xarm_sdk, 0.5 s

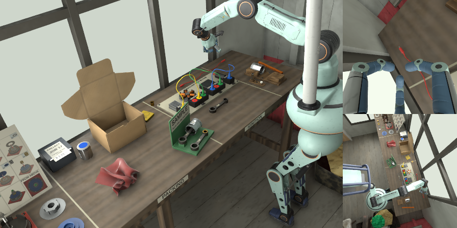R 651 -93 117, 3 -61 -79, -28 75 -60, 26, tips 0 -21 133, 18 11 133, -19 11 133. Base. Camera -496 1326 947, 62 -53 -58, -70 -70 -11
arm.set_servo_cartesian([650.8, -92.8, 117.4, -142.9, -8.6, -166.1])
arm.set_gripper_position(158)
arm.move_thumb(0.0, -20.9, 132.9)
arm.move_index(18.5, 10.5, 132.8)
arm.move_middle(-18.5, 10.8, 133.1)
base.move(0.0, 0.0, 0.0)

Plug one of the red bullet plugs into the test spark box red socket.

arm.set_servo_cartesian([657.4, -126.1, 67.3, -144.4, 0.6, -181.3])
arm.set_gripper_position(161)
arm.move_thumb(0.0, -20.8, 133.1)
arm.move_index(18.5, 10.9, 133.1)
arm.move_middle(-18.4, 10.8, 133.2)
base.move(0.0, -0.1, 0.0)
